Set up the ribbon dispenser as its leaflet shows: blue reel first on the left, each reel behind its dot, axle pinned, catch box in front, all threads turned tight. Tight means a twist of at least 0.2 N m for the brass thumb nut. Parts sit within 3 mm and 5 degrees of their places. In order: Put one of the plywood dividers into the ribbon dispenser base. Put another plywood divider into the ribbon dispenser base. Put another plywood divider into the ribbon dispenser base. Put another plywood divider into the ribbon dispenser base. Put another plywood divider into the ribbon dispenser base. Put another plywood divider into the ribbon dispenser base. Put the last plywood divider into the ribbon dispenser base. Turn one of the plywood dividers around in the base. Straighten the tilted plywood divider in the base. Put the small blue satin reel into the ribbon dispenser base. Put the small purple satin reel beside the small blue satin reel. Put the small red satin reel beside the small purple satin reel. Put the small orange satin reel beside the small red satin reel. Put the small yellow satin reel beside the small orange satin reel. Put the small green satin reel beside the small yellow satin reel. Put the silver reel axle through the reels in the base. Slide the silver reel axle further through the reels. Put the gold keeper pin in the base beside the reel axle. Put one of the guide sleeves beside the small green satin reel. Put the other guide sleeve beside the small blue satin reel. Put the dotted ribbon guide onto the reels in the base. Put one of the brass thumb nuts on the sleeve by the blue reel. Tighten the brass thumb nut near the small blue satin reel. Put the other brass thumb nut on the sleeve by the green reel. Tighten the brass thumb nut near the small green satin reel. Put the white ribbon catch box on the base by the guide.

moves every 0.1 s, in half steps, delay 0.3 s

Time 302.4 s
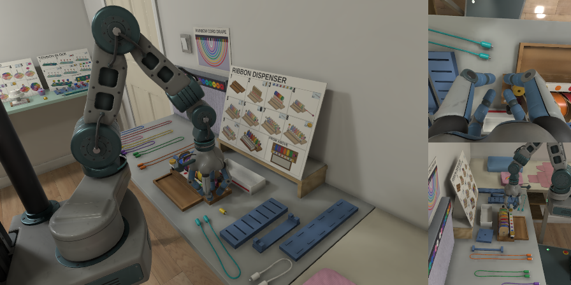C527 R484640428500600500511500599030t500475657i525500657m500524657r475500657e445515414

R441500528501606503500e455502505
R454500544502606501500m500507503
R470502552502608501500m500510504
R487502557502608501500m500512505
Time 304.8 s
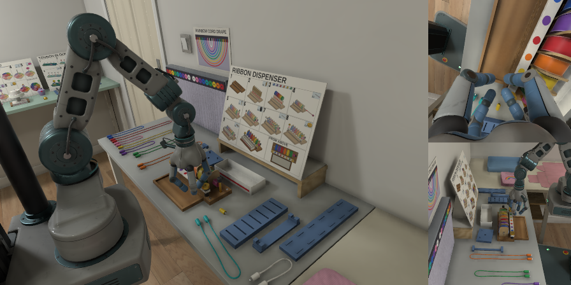C527 R469640438500600500600500509026t500475657i525500657m500520655r475500657e430518416

R552500400500392500500m500497499e525502461
R598500447499390502500m500494498e568512492
R605500502497390501500
R562502532498392499500
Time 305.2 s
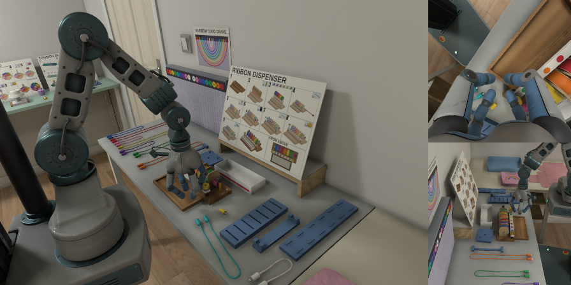C527 R471640424501600501574499567037t500475657i525500657m500531659r475500657e430517410

R503498529501432498500
R467498512501512498500
R454500502500578500500
R442502510501604503500
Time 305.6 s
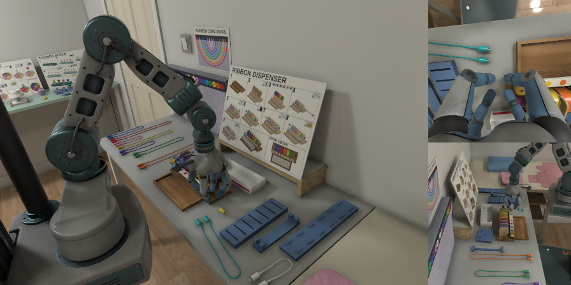C527 R484640427500600500515500599031t500475657i525500657m500525658r475500657e440519412

R447502519501588503500
R466502519501546503500m500505501
Rm500508503
Rm500510503
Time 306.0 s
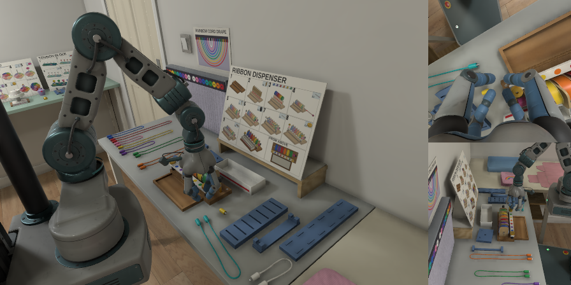C527 R475640428501600500569500573025t500475657i525500657m500519655r475500657e434517412

R501502503500500500500m500511504
Rm500513505
R500502506500504500500m500514505
R490502520500538500500m500515505e491506505
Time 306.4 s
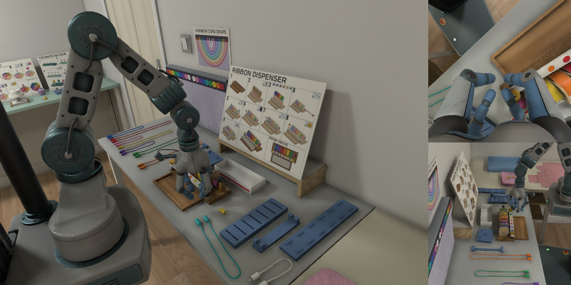C527 R474640428500600500573500569025t500475657i525500657m500519655r475500657e433517412

R480502537502580501500m500516505e486504512
R482502553502604501500m500517506e492508520
R491502557502600501500m500519506e495510522
R482502534500530500500m500520507
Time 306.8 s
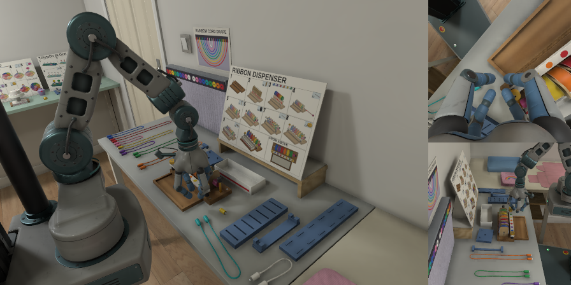C527 R471640431500600500589500546025t500475657i525500657m500519655r475500657e431517413

R469502496500448500500m500521507
R488502441500406500500m500516505
R521502396500396500500m500508502
R574504416499396502500m500502500
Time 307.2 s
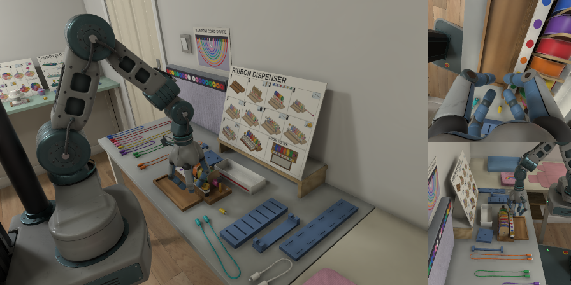C527 R467640437500600500597500525038t500475657i525500657m500532660r475500657e428518415

R614502471499394502500m500500499
R591500516497392501500m500490497e558522516
R536500534498398499500m500488497e519516517
R486498522499462497500m500489497e485502509
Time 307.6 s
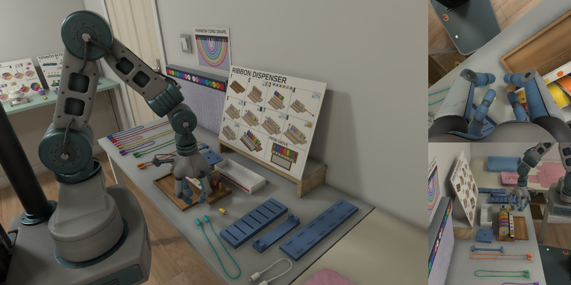C527 R480640423500600501553499585044t500475657i525500657m500538661r475500657e437518411

R462500504501546498500e475490498
R447502502502596501500e467488495
R438500513501608503500m500497499e464494498
R443500533501606503500
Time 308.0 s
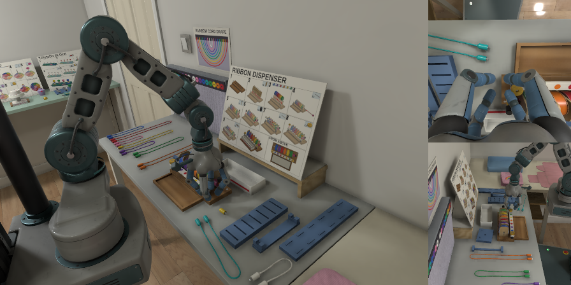C527 R482640427501600500529500596033t500475657i525500657m500527658r475500657e438519412

R455500546502606501500m500503501
R477502551502608501500m500507503
R489502552502604501500m500510504
R481502529502540501500m500511504
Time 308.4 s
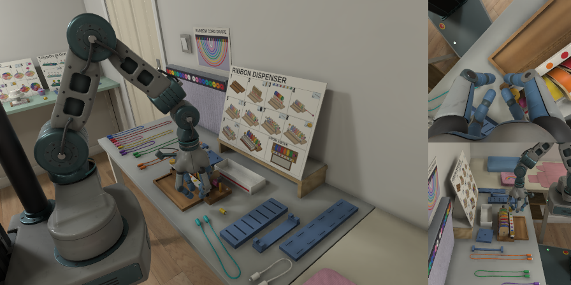C527 R472640432500600500588500548023t500475657i525500657m500517654r475500657e431518413

R467502497500456500500m500512504
R481500442500406500500m500508503e482490471
R520498396500394500500m500501500e502494453
R574500416499392502500m500497499
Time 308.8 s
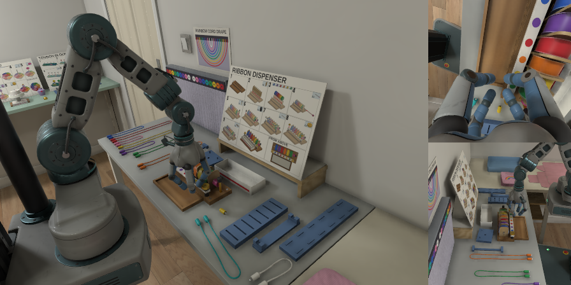C527 R467640437500600500597500524032t500475657i525500657m500526658r475500657e429517415

R612500471499390502500
R592502519498390499500
R537502535498398499500
R484498524499462497500
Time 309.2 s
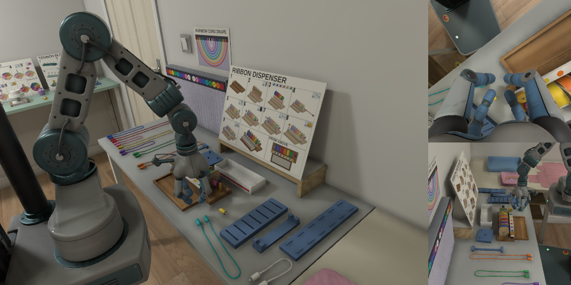C527 R479640423500600501553500585033t500475657i525500657m500526658r475500657e436518410

R461498505501546498500
R447500502502594501500
R442500515501606503500
R447500534501608503500e465498505
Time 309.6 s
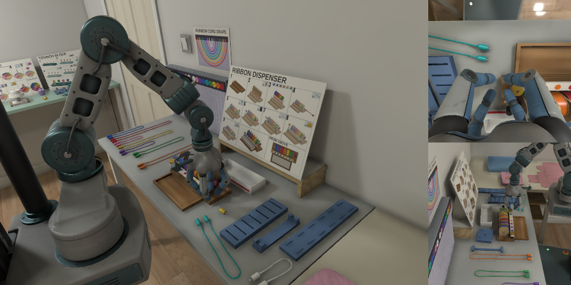C527 R482640427501600500529500596030t500475657i525500657m500524657r475500657e438519412

R458502545502608501500m500506503
R474502552502608501500m500510504
R489502554502604501500m500511505
R482502532502540501500m500513505
